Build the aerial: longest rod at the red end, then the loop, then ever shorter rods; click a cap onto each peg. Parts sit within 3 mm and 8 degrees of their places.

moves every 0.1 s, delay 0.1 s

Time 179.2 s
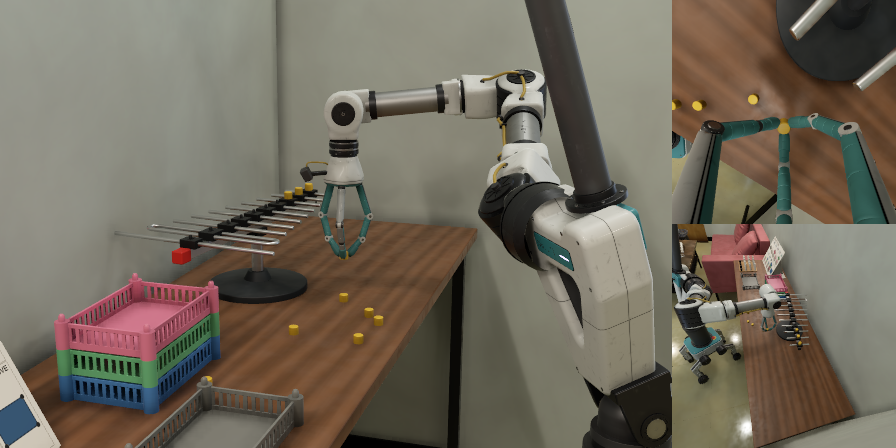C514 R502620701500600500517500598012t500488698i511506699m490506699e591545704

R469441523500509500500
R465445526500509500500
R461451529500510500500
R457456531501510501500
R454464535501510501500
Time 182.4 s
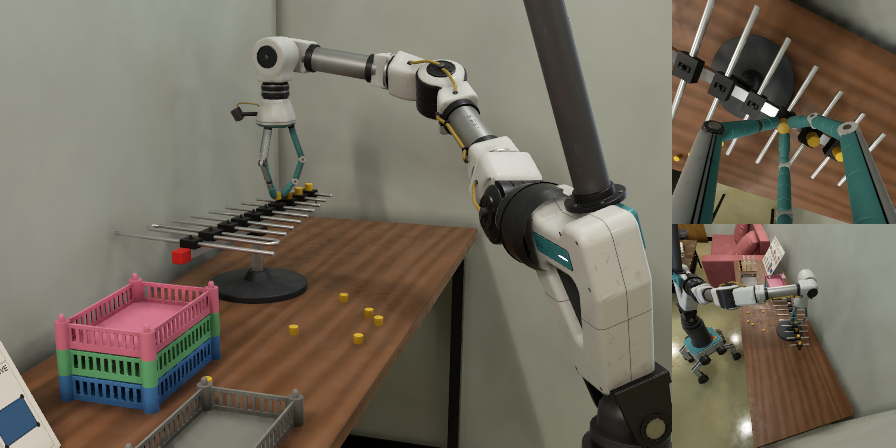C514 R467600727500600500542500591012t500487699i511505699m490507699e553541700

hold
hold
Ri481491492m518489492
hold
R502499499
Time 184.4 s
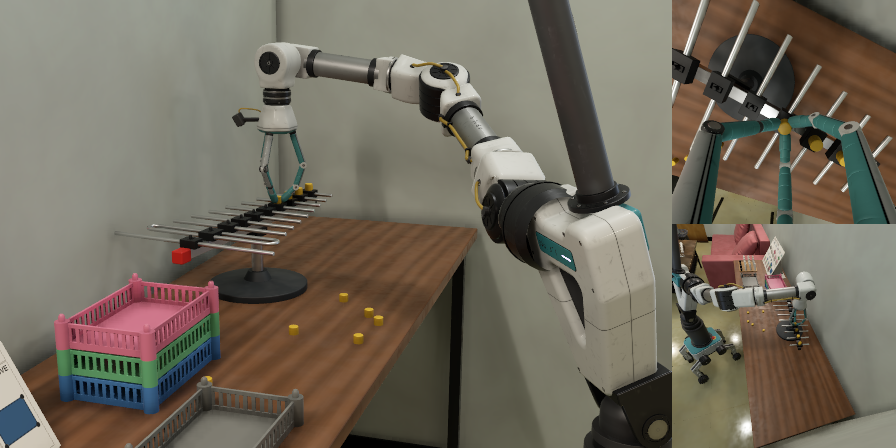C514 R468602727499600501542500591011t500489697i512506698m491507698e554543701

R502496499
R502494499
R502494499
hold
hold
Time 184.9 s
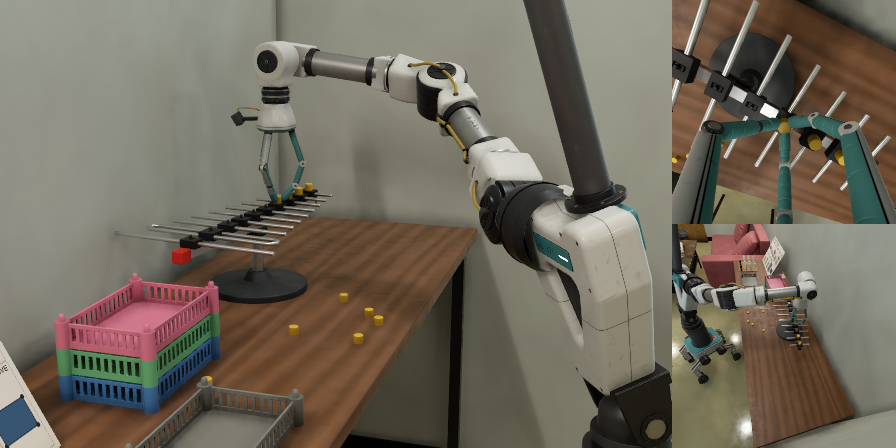C514 R468601727500600500542500591011t500489698i511505698m491506698e554542700

hold
R502496498t500514495i480489492m519489492
R502497498t500500499i500500501m500500501
Rt500499500i501500500m499500500
R502495498t500499499i501500499m499500499
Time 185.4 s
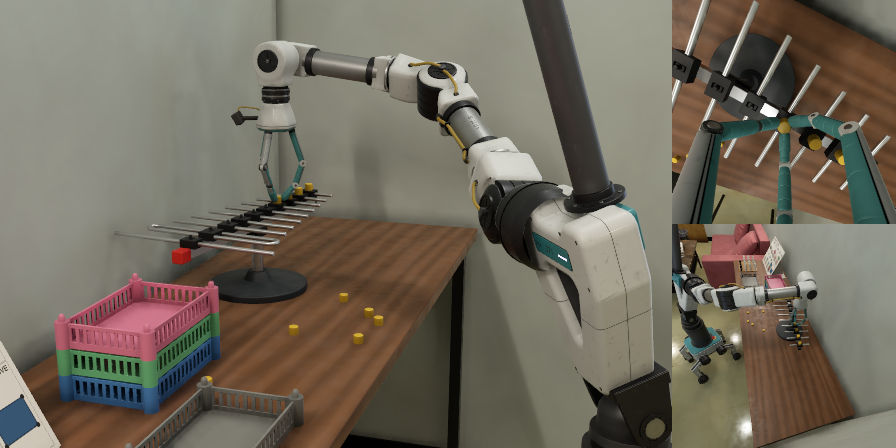C514 R468601727500600500542500591015t500486698i513506700m489507699e554541700

R502491498t500499500i501500499m499500499
R503485497t500501500i499500499m501500499
R508478491500497500500t500495501i505503500m495503500
R516474483500494500500t500494501i505504501m493503501
R527477469500488500500t500493501i505504501m493503501
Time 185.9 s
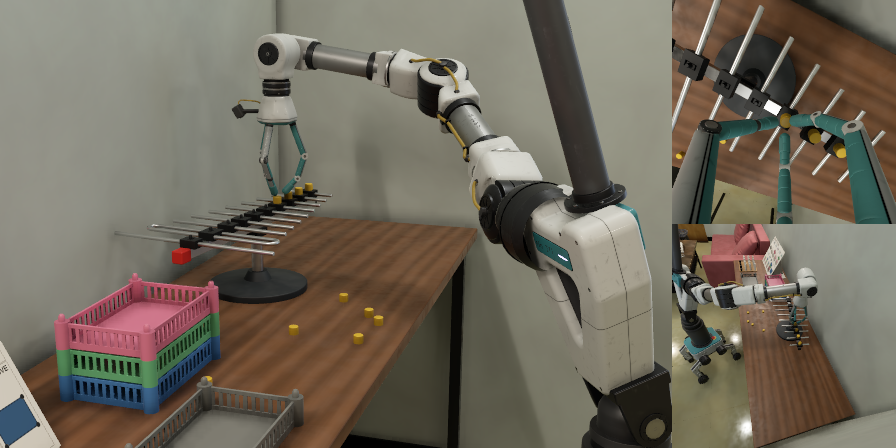C514 R469595725500600500540500592024t500482698i517509699m485510698e555539699

R538484457500482500500
R545496449500478500500t500498501
R547506447500476499500
R547517447499476499500e543515511
R545525448499477499500
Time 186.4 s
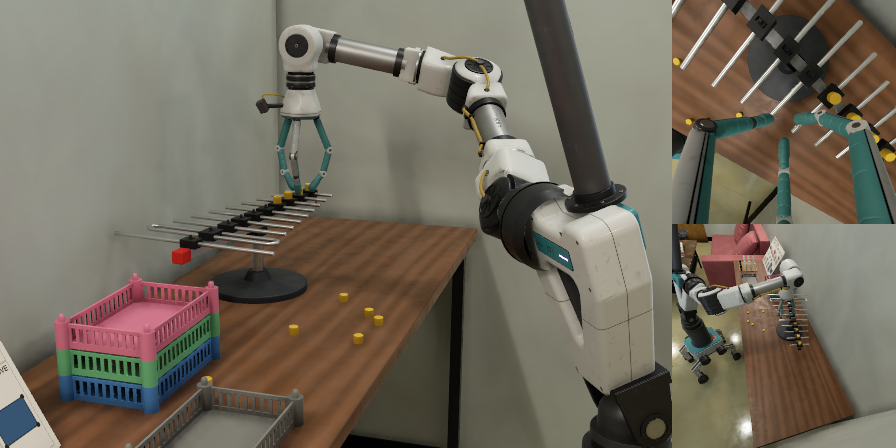C514 R486595705499600501510499599031t500478700i519511699m481511699e573541703

R543534451499479499500
R539541454499483499500
R534549460499489499500
R529555466499494500500
R524560473
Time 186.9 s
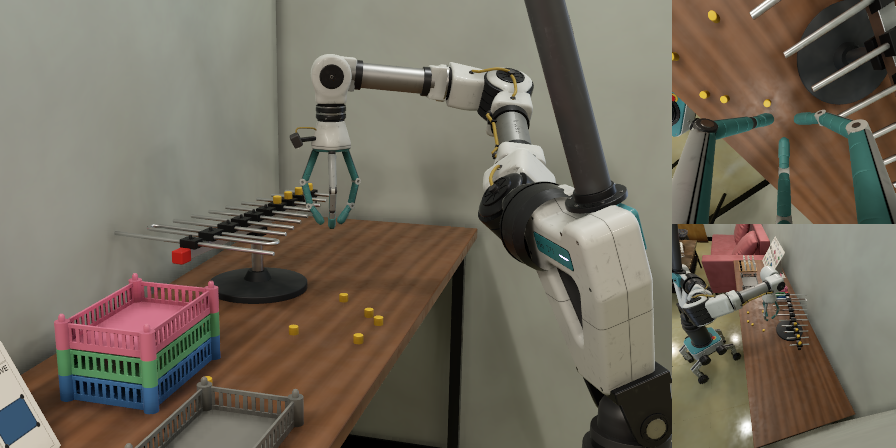C514 R499611690500600501492499600031t500478700i519511699m481511699e588546705

R518562479
R512554486
R506542492
R504526496
R502512499500500500500
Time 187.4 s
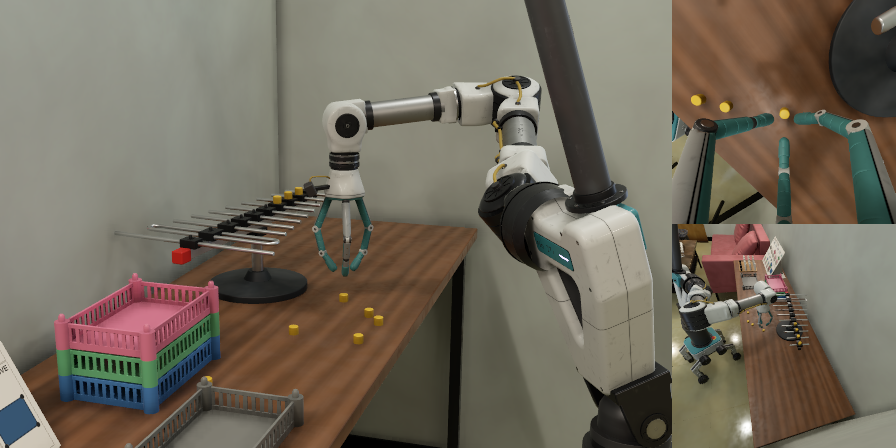C514 R504631685500600500491500600031t500478700i519511699m481511699e591549705

R501504499
hold
R501499499
hold
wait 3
R500498500
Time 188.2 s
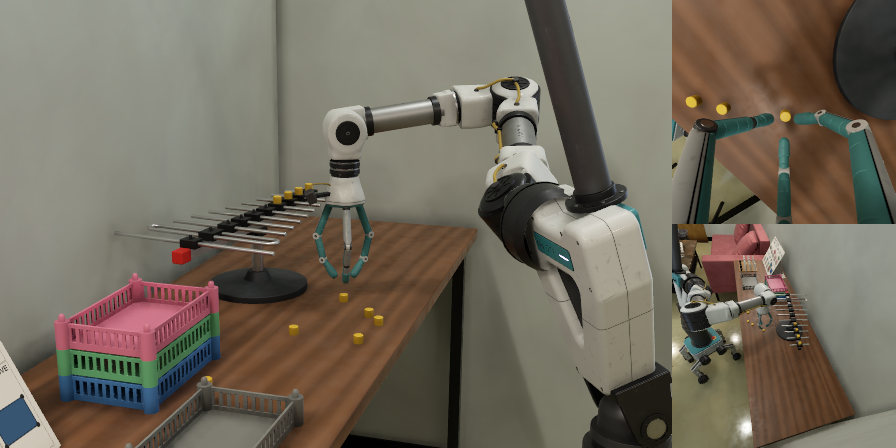C514 R504632685500600500491500600031t500478700i519511699m481511699e591549706

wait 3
R501499499
hold
hold
R500507500
R500515500
R500523500
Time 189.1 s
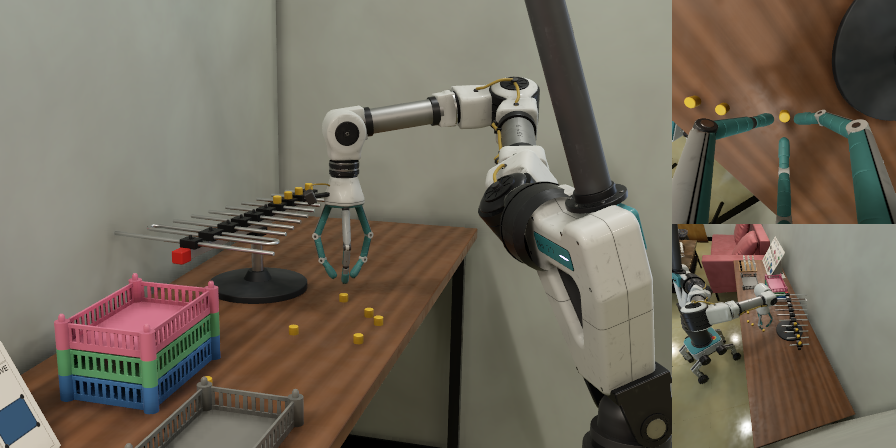C514 R503634685500600500491500600031t500478700i519511699m481511699e590550706

R500525500t500503500i498499500m501499501
R501522500t500502499m501499500
R501517500t500507498i491495498m508495498
Rt500500501i499500500m501500500
R501504499t500504499i494497498m506497498
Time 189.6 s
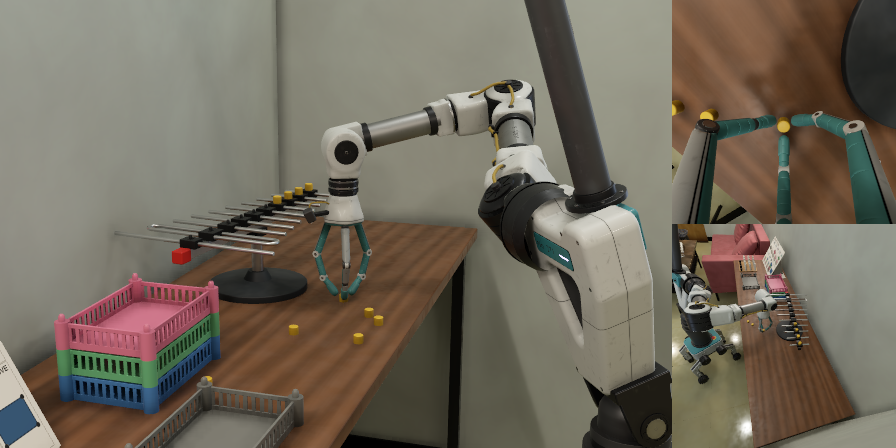C514 R503642685500600500491500600020t500483699i513508698m486508698e589551707

Rt500499501i502501501m499501501
Rt500502500i500500501m500500501
Rt500503501i499499502m501499502
Rt500504500m503498500
Rt500503499i496497498m504497498
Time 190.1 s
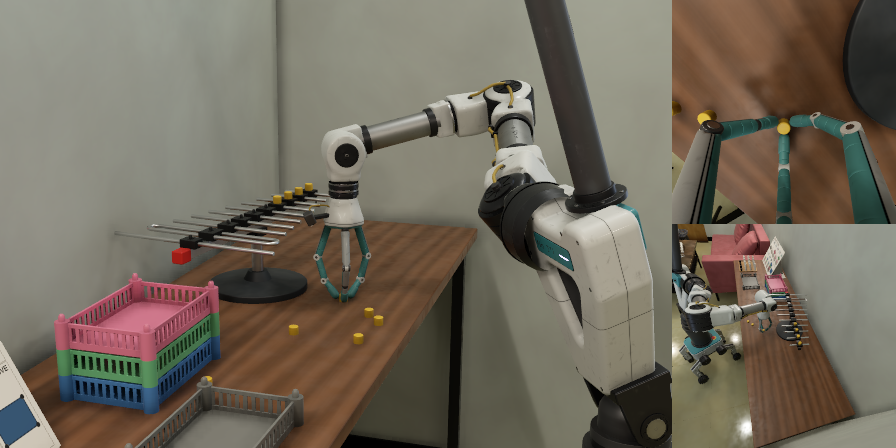C514 R503643685500600500491500600016t500486699i513507700m487508700e589551707

Rt500507497i490494495m510494496
Rt500511496i485492494m514492495
Rt500514495i483491493m517491493
Ri482490493m517490493
Rm518490493
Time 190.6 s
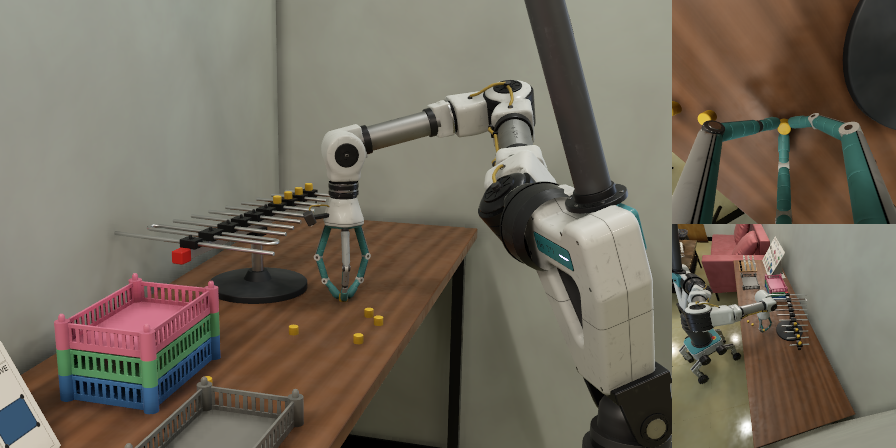C514 R503643685500600500491500600012t500488698i511507699m489506699e589551707

hold
hold
R501486500
R501473501
R500454504
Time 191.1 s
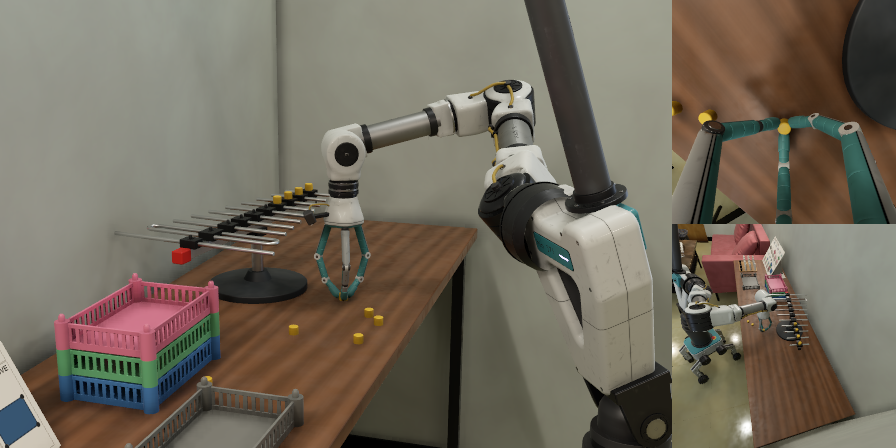C514 R503640685500600500491500600012t500488698i511506699m489506699e589550706

R499441507
R496432511e500494498
R494429517
R491431523
R487434528
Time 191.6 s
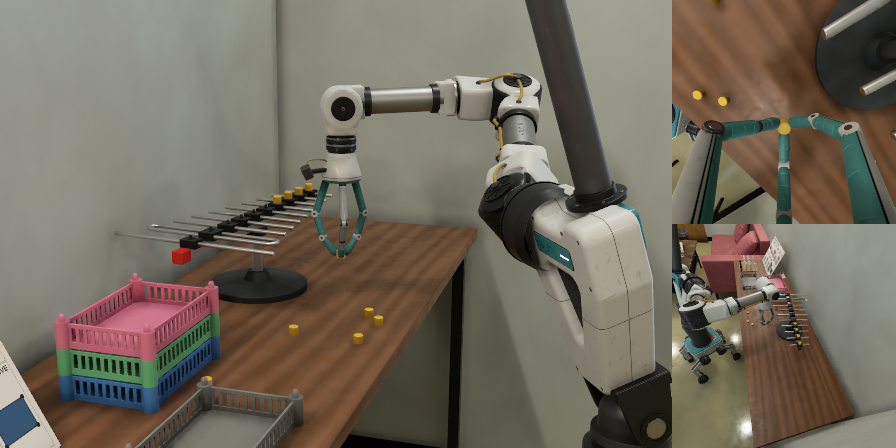C514 R501616690500600500491500600012t500488698i511506699m489506699e590547705

R480439533
R474444537e468484495
R465452539e460478491
R458460540e451478489
R448471536e441484489
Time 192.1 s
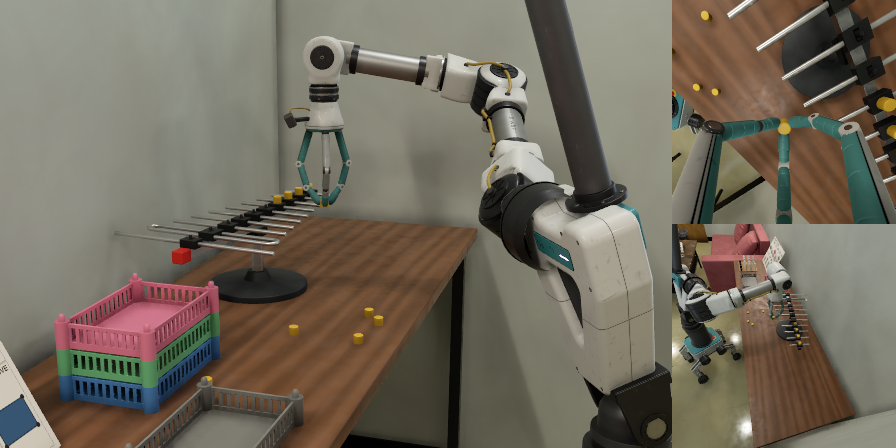C514 R488593707500600499491501600012t500488698i511506699m489506699e578540702

R442484532e434490489
R438499525
R439510518
R451519510
R466522504
